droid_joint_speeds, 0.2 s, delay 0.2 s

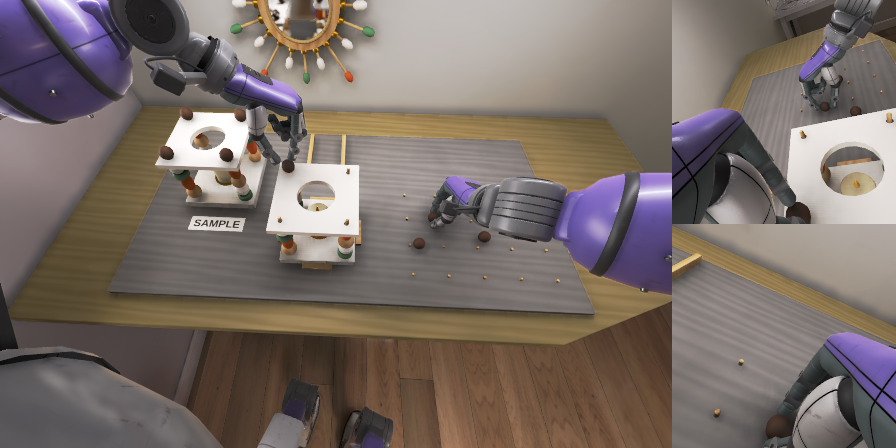R joints 106 41 -113 112 -149 48 -88, 495 -66 28, -3 18 -98, 98 18 0, 9, tips 15 30 125, 15 65 126, 6 43 74, -10 40 66. L joints 75 74 -50 118 98 -61 -10, 424 212 173, -13 -11 -98, -64 77 0, 6, tips 15 -28 124, 16 -54 126, 6 -44 74, -10 -40 66. Torso joints 445. Base. Head 20 59. Camera 144 23 493, 48 18 -86, 34 -94 0

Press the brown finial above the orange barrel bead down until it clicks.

[0.00, 0.00, 0.00, 0.00, 0.00, 0.00, 0.00, 1.00, 0.000, 0.005, -0.001, 0.000, 0.000, 0.000, 0.000, 0.001, -0.012, 0.000, 0.000, -0.013, -0.03, 0.00, -0.01, -0.01, -0.02, 0.03, -0.02, 1.00, 0.000, 0.000, 0.007, -0.002, -0.008, 0.006, -0.003, 0.000, 0.010, 0.005, 0.000, 0.005, 0.000, 0.000, 0.000, 0.00, 0.00, 0.00]
